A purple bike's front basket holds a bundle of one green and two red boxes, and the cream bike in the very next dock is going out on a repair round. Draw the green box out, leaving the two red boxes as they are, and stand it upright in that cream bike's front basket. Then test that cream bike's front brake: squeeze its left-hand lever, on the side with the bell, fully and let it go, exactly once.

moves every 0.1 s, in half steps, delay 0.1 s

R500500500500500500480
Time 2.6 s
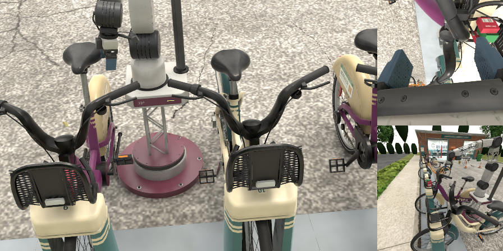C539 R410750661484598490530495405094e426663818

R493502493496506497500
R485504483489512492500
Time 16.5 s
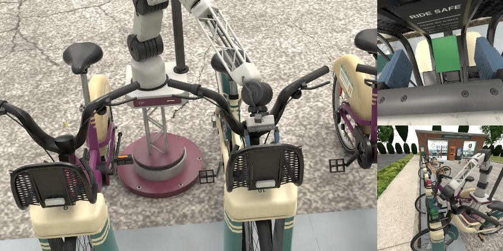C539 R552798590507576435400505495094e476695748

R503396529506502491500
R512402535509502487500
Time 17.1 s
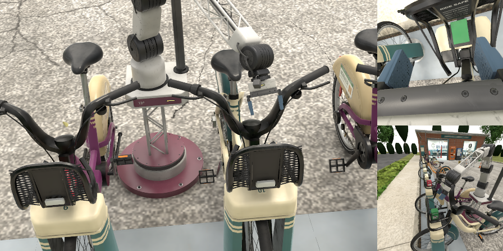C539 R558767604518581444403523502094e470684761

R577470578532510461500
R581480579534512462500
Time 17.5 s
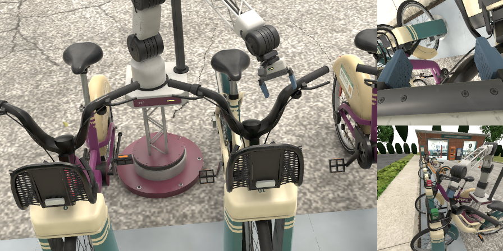C539 R574761621537585461413546518094e471682767

R582492581540516473500
R582494581543516480500
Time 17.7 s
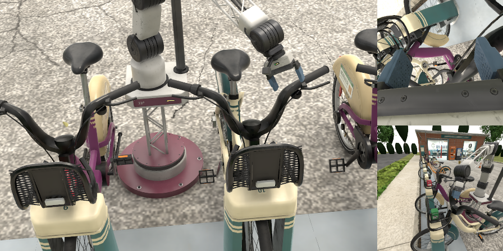C539 R583760629544585470420552530094e473681768

R580494581543518486500
R580498583547518491500
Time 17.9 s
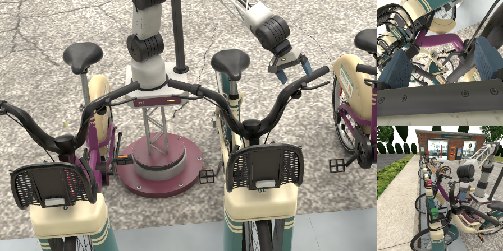C539 R592759638549585481426552543094e475682769

R578500582550518495500
R578502582553516502500
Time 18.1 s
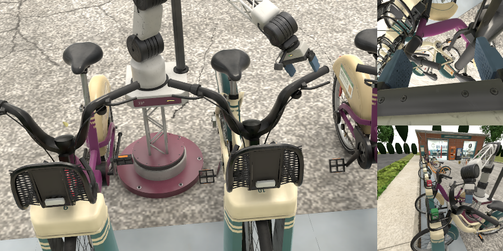C539 R600758647550586492431545557094e479683769

R577500584556516507500
R577504584555516509500
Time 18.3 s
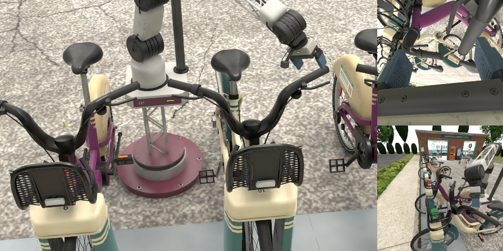C539 R607758654550587503434536565094e481684768

R575512578553516508500
R559532562542512506500
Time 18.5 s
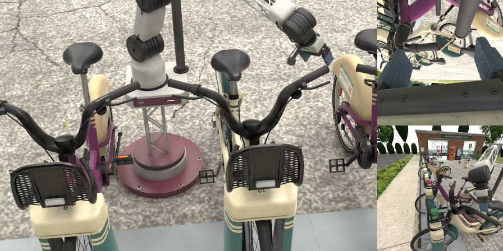C539 R617758665547586521438516577094e489687766

R537552540528508503500
R519554520514504503500
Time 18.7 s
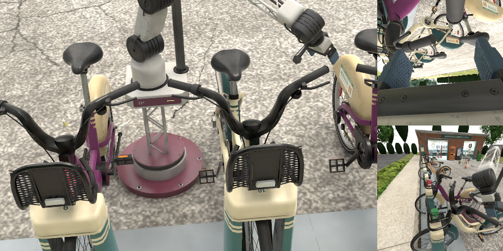C539 R622762671547583530441504581094e492689765

R507538507
R502518500
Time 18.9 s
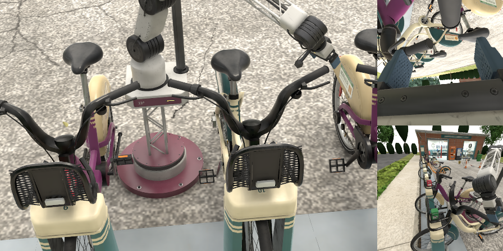C539 R624767672547582533442500581094e493690764

hold
hold
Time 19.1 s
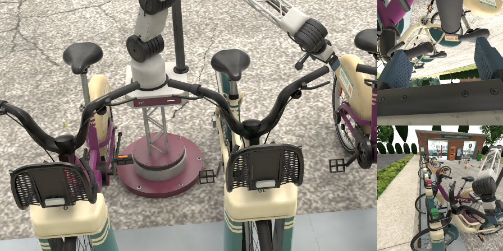C539 R624769673547582533442500581094e494691764

hold
hold
R500514500
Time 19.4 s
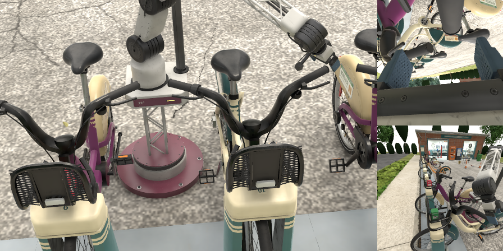C539 R624769672547582533442500581094e494691764

R500530498
R501546496
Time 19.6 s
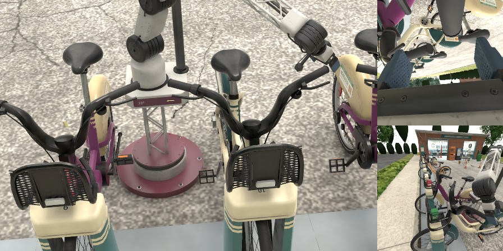C539 R624772672547582533442500581094e494691763

R501554496
R500556498
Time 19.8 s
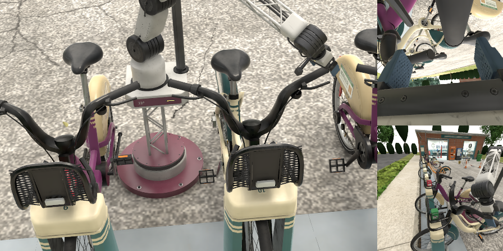C539 R624776672547582533442500581094e494692763

R500548500
R500536500
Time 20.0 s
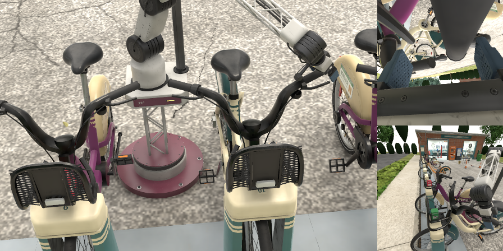C539 R624783672547582533442500581094e496694761

R500528500
hold
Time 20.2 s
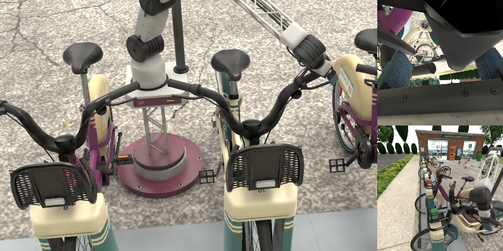C539 R624786672547582533442500581094e497695761

hold
R500500500
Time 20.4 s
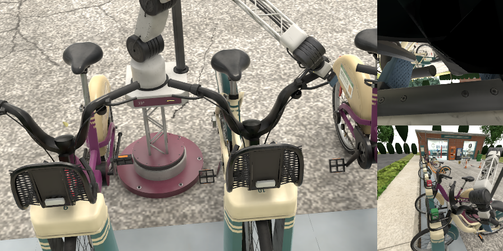C539 R624786672547582533442500581094e497695760

hold
hold
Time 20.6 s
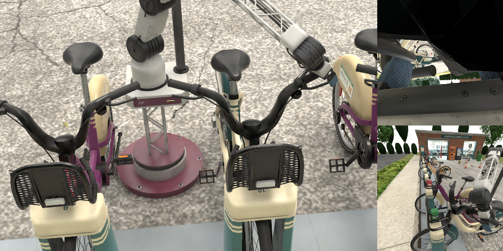C539 R624787672547582533442500581094e497695760

hold
R495500507502500500460
R489500514502500500460
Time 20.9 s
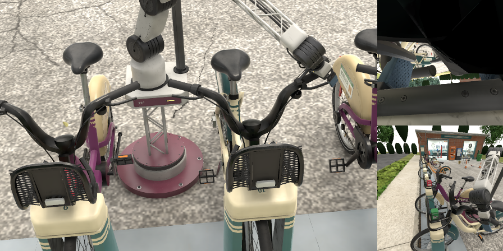C539 R624786672546582533442500581094e496694761

R486500518500500500460
R488504518
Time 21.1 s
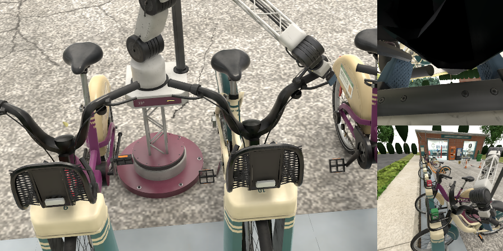C539 R623786674546582533442500581090e496694761

R492502511500502498460
R495502505500502498466
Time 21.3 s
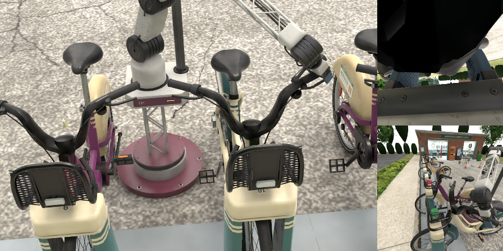C539 R622786675546582533441500581054e495693763

hold
hold
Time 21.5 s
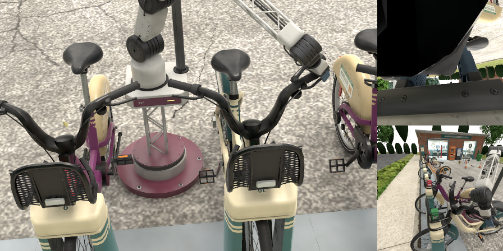C539 R622786676547582533442501581045e494692763

R498502498502502500500
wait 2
R506504489502502500540
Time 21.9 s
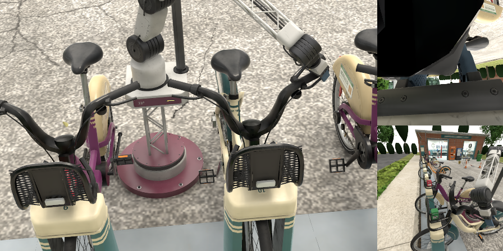C539 R622786676547582533442501581045e494692764

R512504480
R513502476502500500500
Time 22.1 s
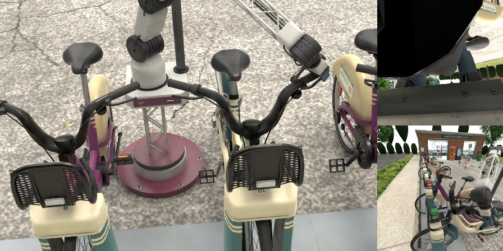C539 R623786675547582532443501582045e495693763

R508504477
R504506489
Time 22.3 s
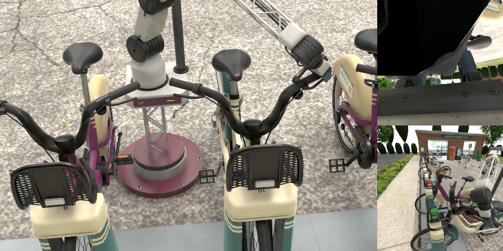C539 R624786673547582532443501582054e496694762

R503502496
R502484500
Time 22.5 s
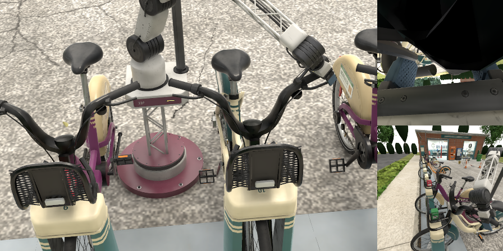C539 R624786672547582533443500582085e497695760

R500462502
R500434502
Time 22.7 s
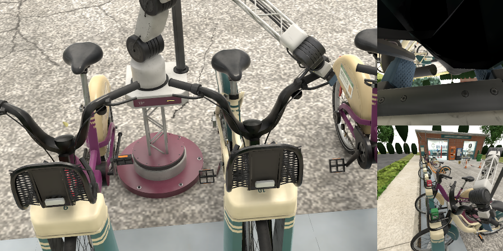C539 R624784672547582533442500582085e496694761

R500416500
R500408500
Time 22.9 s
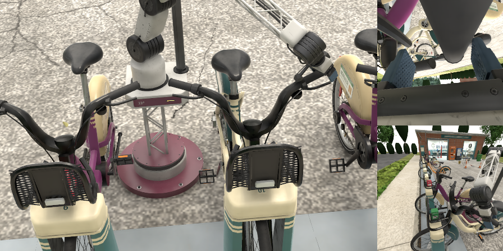C539 R624776672547582533442500582085e495692763

R500416500
R500436500
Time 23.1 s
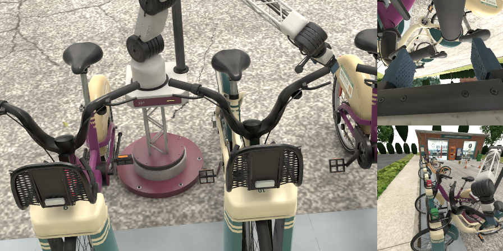C539 R624767672547582533442500582085e493690764

R500458500
R500482500
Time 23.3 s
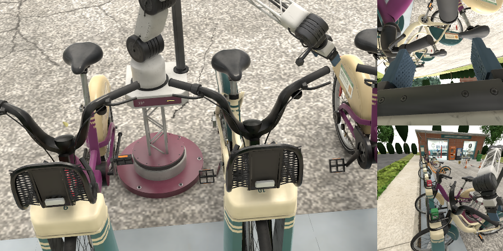C539 R624761672547582533442500582085e493690764

R500494500
hold
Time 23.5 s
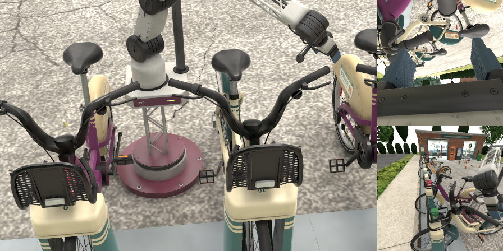C539 R624759672547582533442500582085e493689765

hold
hold
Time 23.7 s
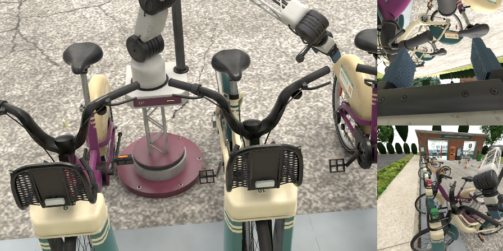C539 R624759672547582533442500582085e492689765

hold
hold
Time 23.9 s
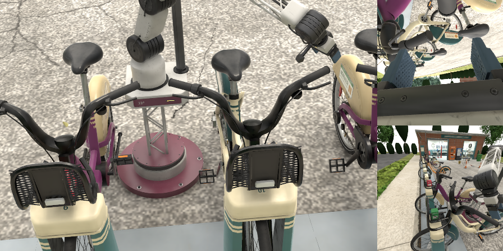C539 R624759672547582533442500582085e492689765

hold
hold
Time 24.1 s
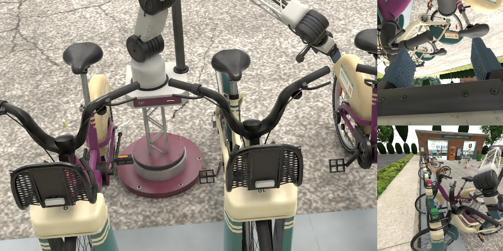C539 R624759672547582533442500582085e492689765

hold
hold
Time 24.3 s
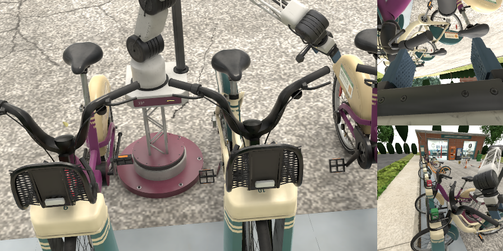C539 R624759672547582533442500582085e492689765

done
